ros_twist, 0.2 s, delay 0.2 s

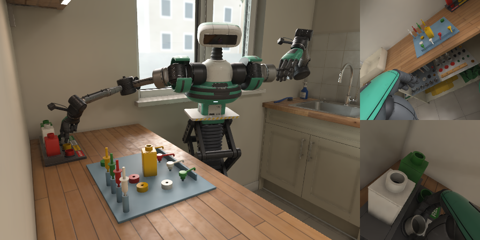R 67 -792 38, 8 -19 -98, -93 -36 0, 30, tips 15 24 124, 24 69 125, 6 69 125, -10 42 57, -22 41 51. L 298 236 338, 0 0 -100, -46 89 0, 96, tips 15 12 123, 21 -106 124, 4 -106 125, -13 -107 122, -28 -104 102. Base. Camera 1295 -510 438, -94 23 -26, 24 97 0

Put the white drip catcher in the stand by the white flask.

right_twist: {linear: {x: 0.004, y: -0.013, z: -0.008}, angular: {x: 0.42, y: 0.19, z: 0.00}}
right_gripper: {position: 0.015}
right_thumb: {thumb_x: 0.000, thumb_y: 0.000, thumb_z: 0.000}
right_index: {index_x: 0.000, index_y: 0.000, index_z: 0.000}
right_middle: {middle_x: 0.000, middle_y: 0.000, middle_z: 0.000}
right_ring: {ring_x: 0.000, ring_y: 0.000, ring_z: 0.000}
right_little: {little_x: 0.000, little_y: 0.000, little_z: 0.000}
left_twist: {linear: {x: 0.000, y: 0.000, z: 0.000}, angular: {x: 0.00, y: 0.00, z: 0.00}}
left_gripper: {position: 0.096}
left_thumb: {thumb_x: 0.000, thumb_y: 0.000, thumb_z: 0.000}
left_index: {index_x: 0.000, index_y: 0.000, index_z: 0.000}
left_middle: {middle_x: 0.000, middle_y: 0.000, middle_z: 0.000}
left_ring: {ring_x: 0.000, ring_y: 0.000, ring_z: 0.000}
left_little: {little_x: 0.000, little_y: 0.000, little_z: 0.000}
cmd_vel: {linear: {x: 0.000, y: 0.000}, angular: {z: 0.00}}
